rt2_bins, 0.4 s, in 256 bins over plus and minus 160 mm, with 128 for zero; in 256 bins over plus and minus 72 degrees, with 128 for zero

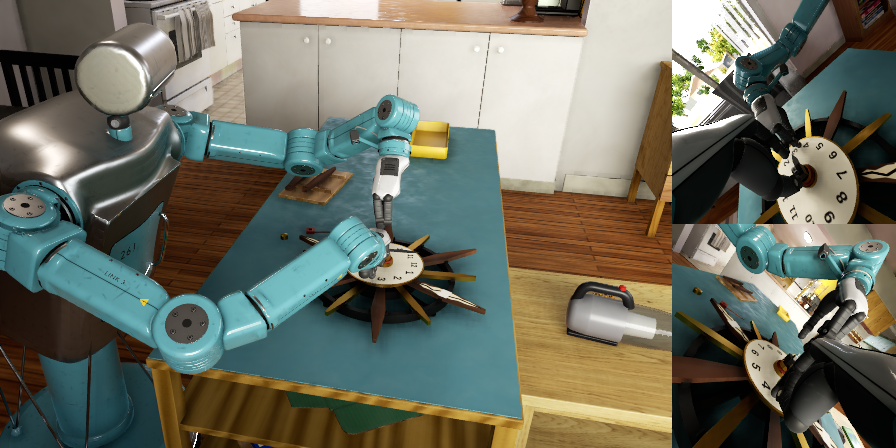R 656 59 57, 6 31 -95, 17 93 32, 0, tips 21 44 80, 18 41 121, 6 44 74. L 658 127 125, 0 0 -100, -8 100 0, 17, tips 15 -25 124, 15 -70 125, 6 -43 74. Base. Camera 771 -873 655, -18 87 -47, 98 21 1

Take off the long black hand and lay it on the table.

0 128 128 128 128 128 128 255 128 128 128 128 128 128 128 128 128 133 123 123 128 128 128 210 128 128 128 128 128 128 128 128 128 128 128 128
